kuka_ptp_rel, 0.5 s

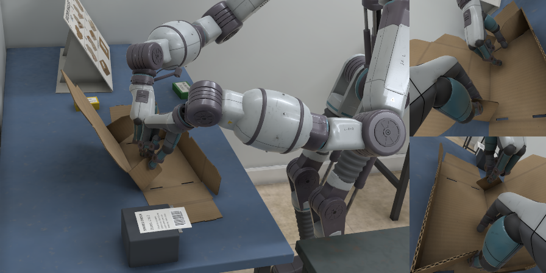R joints 54 15 -53 78 57 -61 -28, 700 100 23, 1 0 -100, 35 94 0, 29, tips 20 24 153, 22 93 154, 8 54 93. L joints 32 30 -11 93 59 -67 -58, 721 279 78, 29 4 -96, -46 88 -11, 0, tips 19 -51 152, 25 -66 155, 9 -56 78. Torso joints 543. Base. Camera 1015 1541 877, -28 -83 -49, -95 29 6

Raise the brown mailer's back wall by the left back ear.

R: PTP_REL {A1 0.06, A2 -0.05, A3 0.01, A4 -0.14, A5 0.06, A6 0.00, A7 -0.08}
R: GRIP(36.6)
R: SET_thumb({thumb_x 1.3, thumb_y -1.1, thumb_z 0.0})
L: PTP_REL {A1 -9.22, A2 -4.89, A3 4.88, A4 6.86, A5 -11.06, A6 12.86, A7 9.50}
L: GRIP(0.1)
